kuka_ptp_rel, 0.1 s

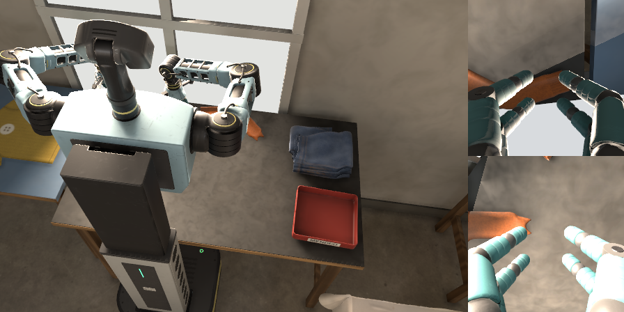R joints 78 12 -101 82 -100 75 25, 454 5 881, 0 0 -100, -67 -74 0, 40, tips 19 -28 131, 19 28 131, -19 28 131, -19 -28 131. L joints 81 52 -104 89 -95 69 119, 499 281 881, 0 0 -100, 17 99 0, 27, tips 19 22 131, 19 -22 131, -19 -22 131, -19 21 131. Torso joints 759. Base. Camera -549 -324 2048, 57 6 -82, 13 -99 2

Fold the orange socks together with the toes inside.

R: PTP_REL {A1 -0.61, A2 -1.96, A3 -0.04, A4 -2.71, A5 -0.01, A6 -0.27, A7 -0.64}
R: GRIP(40.6)
L: PTP_REL {A1 -0.68, A2 -0.88, A3 0.21, A4 -2.55, A5 0.47, A6 -0.47, A7 1.26}
